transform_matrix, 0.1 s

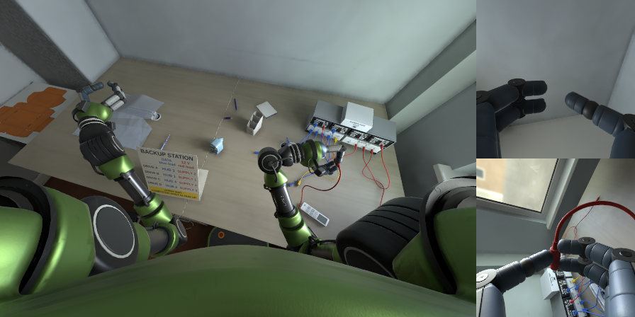R 326 -330 1184, -12 -92 -38, -35 40 -85, 4, tips 0 -11 128, 12 11 131, -12 10 131. L 552 423 1314, 99 -9 13, 8 99 11, 20, tips 0 19 129, 12 -18 130, -12 -18 130. Base. Head 0 62. Camera 96 1 1655, 47 0 -88, 0 -100 0
right matrix: -0.928 -0.351 -0.124 0.326 -0.029 0.401 -0.916 -0.330 0.371 -0.846 -0.382 1.184; gripper: 0.004; thumb: 0.000 -0.011 0.128; index: 0.012 0.011 0.131; middle: -0.012 0.010 0.131
left matrix: 0.142 0.080 0.987 0.552 0.100 0.990 -0.095 0.423 -0.985 0.113 0.132 1.314; gripper: 0.020; thumb: 0.000 0.019 0.129; index: 0.012 -0.018 0.130; middle: -0.012 -0.018 0.130
base: 0.000 0.000 0.000
head: -0.001 1.081

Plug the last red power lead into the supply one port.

right matrix: -0.843 -0.217 -0.493 0.319 0.363 0.447 -0.818 -0.382 0.398 -0.868 -0.298 1.219; gripper: 0.000; thumb: 0.000 -0.004 0.124; index: 0.012 0.004 0.127; middle: -0.012 0.004 0.127
left matrix: 0.142 0.080 0.987 0.552 0.102 0.990 -0.095 0.423 -0.985 0.114 0.133 1.314
head: -0.002 1.081
